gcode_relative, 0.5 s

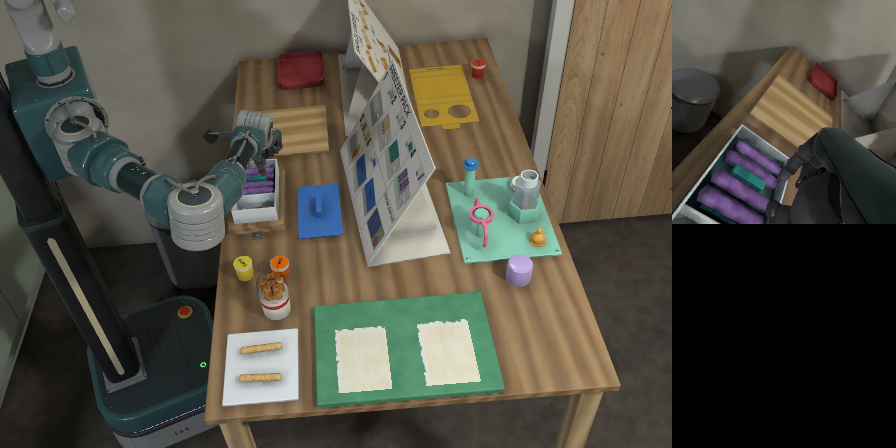R 426 -110 905, 0 1 -100, 36 93 1, 12, tips 15 28 124, 15 66 126, 7 44 74, -10 40 66, -22 39 60. Base. Camera 161 -1414 1995, 22 67 -71, 92 -39 -8

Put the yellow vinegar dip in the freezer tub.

G91 G1 X-0.1 Y-0.3 Z0.0 A0.0 B0.0 C0.0 S11.6
M100 (base) -20.5 -6.6 -6.4
